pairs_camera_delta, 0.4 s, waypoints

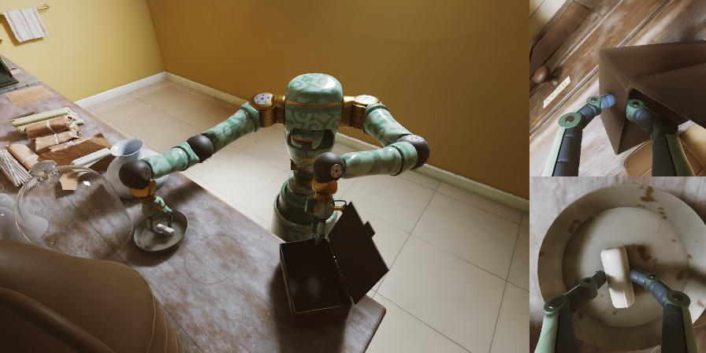R -259 136 725, 20 82 54, -56 54 -62, 17, tips 0 -14 96, 0 14 96. L 118 148 643, -12 97 22, 13 23 -96, 0, tips 0 5 96, 0 -6 97. Camera 580, -4 -77 -64

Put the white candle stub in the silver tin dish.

R: position x=+0 y=-15 z=-11 grip=+26 thumb thumb_x=+0 thumb_y=-14 thumb_z=+0 index index_x=+0 index_y=+13 index_z=+0 | L: position x=+0 y=+0 z=+0 rotation rx=-0.1 ry=+0.0 rz=+0.0 thumb thumb_x=+0 thumb_y=-8 thumb_z=-5 index index_x=+0 index_y=+12 index_z=-6
